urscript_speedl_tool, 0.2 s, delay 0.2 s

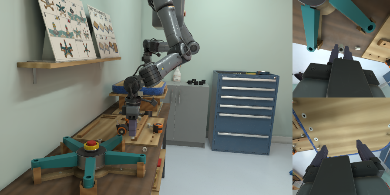R 14 162 1893, 0 100 0, 15 0 99, 94. L -49 346 988, 0 100 0, 6 0 100, 20. Base. Camera 474, 1 19 98, 100 -3 0

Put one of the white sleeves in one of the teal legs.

speedl(in_tool([0.000, 0.000, 0.000, 0.00, 0.00, 0.00]), a=5) # right
rq_move(0) # right
speedl(in_tool([-0.016, -0.215, 0.001, 0.00, -0.01, -1.20]), a=5) # left
rq_move(254) # left
set_base([0.000, 0.000, 0.00])
